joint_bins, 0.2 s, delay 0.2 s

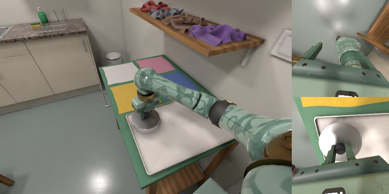R joints 47 39 -40 98 103 -133 87, 486 -270 884, 0 0 -100, -1 -100 0, 28. L joints 65 59 -77 138 105 -112 113, 321 218 914, 1 -1 -100, 0 -100 1, 110. Torso joints 334. Base. Head -33 42. Camera 138 -46 1377, 62 -40 -67, -54 -84 0

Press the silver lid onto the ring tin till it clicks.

129 129 127 129 130 127 130 0 128 128 128 128 128 128 128 255 128 128 128 128 128 128
